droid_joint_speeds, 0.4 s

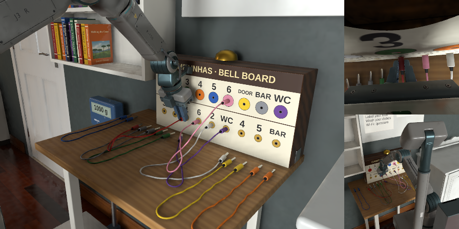R joints -12 55 3 76 -9 24 10, 758 163 73, 42 8 -90, 18 -98 0, 12. Torso joints 575. Camera 160 -542 394, 58 75 -32, 79 -61 1

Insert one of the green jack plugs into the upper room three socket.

[0.00, -0.01, 0.00, 0.01, 0.00, 0.00, 0.00, 0.78, 0.000]
